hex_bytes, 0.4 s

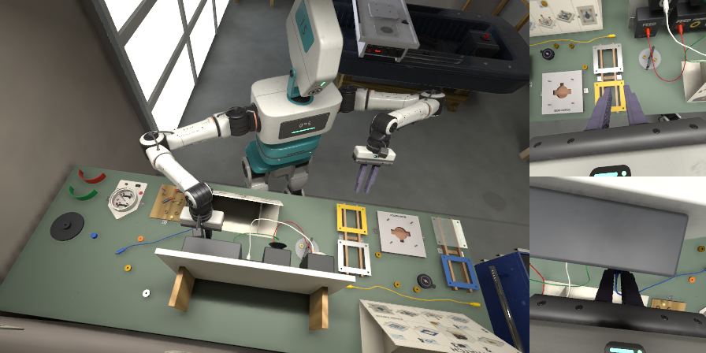R -155 917 292, -3 98 -21, -99 -1 12, 13. L 416 833 478, -3 90 -43, -100 -1 6, 25. Base. Camera 1112, 5 85 53, 100 -6 0

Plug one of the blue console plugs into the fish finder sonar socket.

7067FC7C08047C1800FF4800800800800800800CE28067FC803
